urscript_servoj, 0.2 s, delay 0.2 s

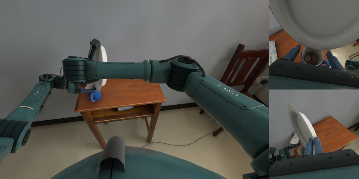R joints 79 -4 -85 84 -158 102 95, 556 66 1045, 81 -21 -55, -28 -96 -3, 8. L joints 51 20 -23 35 -86 76 -91, 635 175 875, 24 -86 -46, -96 -27 0, 89. Torso joints 420. Camera 109 -11 1349, 69 -10 -72, -14 -99 0
servoj([1.3795, -0.0714, -1.4780, 1.4617, -2.7641, 1.7867, 1.6523]) # right
rq_move(237) # right
servoj([0.8923, 0.3420, -0.4092, 0.6110, -1.5014, 1.3272, -1.5872]) # left
rq_move(49) # left
set_torso([0.420])

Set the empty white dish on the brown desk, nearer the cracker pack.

servoj([1.3871, -0.0806, -1.4937, 1.4568, -2.7691, 1.7908, 1.6613]) # right
rq_move(255) # right
servoj([0.8918, 0.3417, -0.4088, 0.6108, -1.5010, 1.3269, -1.5885]) # left
